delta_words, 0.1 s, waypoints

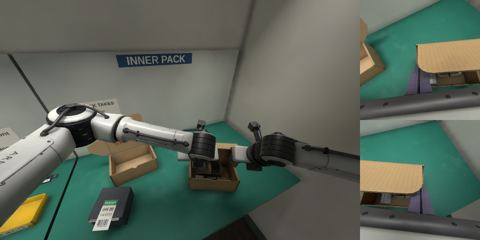R 247 424 348, 6 83 56, 99 2 -14, 2. L 60 426 360, 2 83 56, 100 -1 -1, 2. Base. Camera 589, 0 53 85, 100 0 0

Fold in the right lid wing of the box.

R right 1 down 8 near 7 tipaway 4 close 2 L left 1 down 8 near 6 tipaway 4 ccw 1 close 2 B500500500
